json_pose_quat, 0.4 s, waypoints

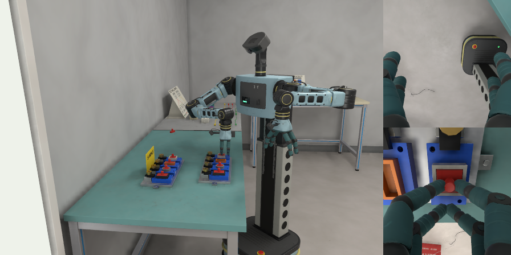R 320 -9 60, 0 -3 -100, -70 -72 2, 8, tips 19 -9 131, 19 16 131, -19 5 131, -19 -7 131. L 373 400 199, 0 0 -100, 0 -100 0, 112, tips 19 66 131, 19 -66 131, -19 -66 131, -19 66 131. Base. Camera 1412 1162 621, -57 -78 -25, -80 60 -3
{"right": {"position": [0.320, -0.009, 0.060], "rotation": [0.012, 0.926, -0.377, 0.006], "gripper": 0.008, "thumb": [0.019, -0.009, 0.131], "index": [0.019, 0.016, 0.131], "middle": [-0.019, 0.005, 0.131], "ring": [-0.019, -0.007, 0.131]}, "left": {"position": [0.373, 0.400, 0.199], "rotation": [0.000, 1.000, 0.001, -0.001], "gripper": 0.112, "thumb": [0.019, 0.066, 0.131], "index": [0.019, -0.066, 0.131], "middle": [-0.019, -0.066, 0.131], "ring": [-0.019, 0.066, 0.131]}, "base": [0.000, 0.000, 0.000]}

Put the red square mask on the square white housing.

{"right": {"gripper": 0.027, "thumb": [0.019, -0.019, 0.131], "index": [0.019, 0.026, 0.131], "middle": [-0.019, 0.018, 0.131], "ring": [-0.019, -0.018, 0.131]}}
